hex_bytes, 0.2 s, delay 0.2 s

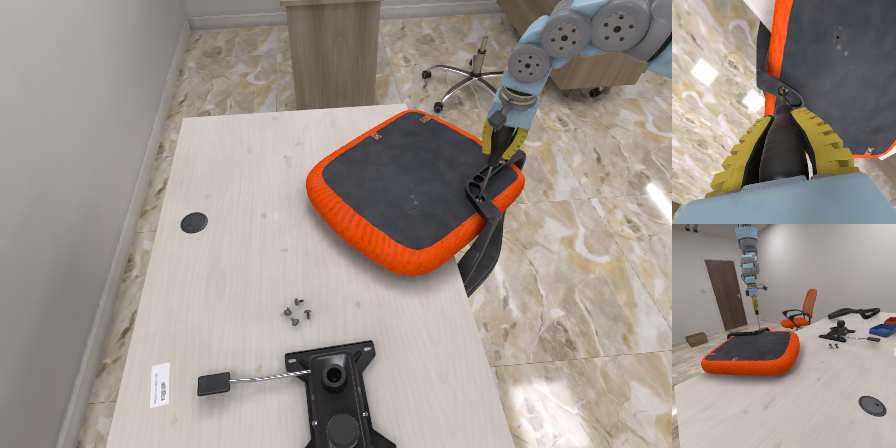R 336 608 683, -1 100 0, -91 0 41, 17. Base. Camera 854, -1 78 63, 100 2 0

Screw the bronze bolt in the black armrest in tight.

8097F67D9800800800F40800800800
